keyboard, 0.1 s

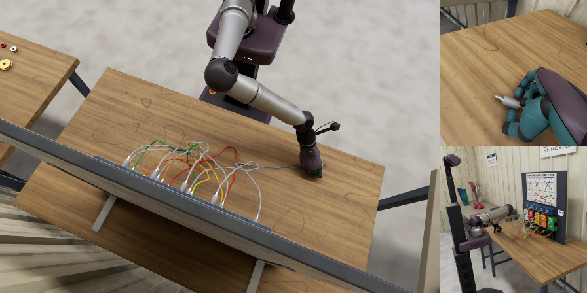R 391 1000 309, 39 92 1, 4 0 -100, 13, tips 17 27 106, 17 67 108, 6 44 74, -10 40 66, -22 39 59. Base. Camera 998, 0 93 37, 100 0 0

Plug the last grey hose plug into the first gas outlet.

-
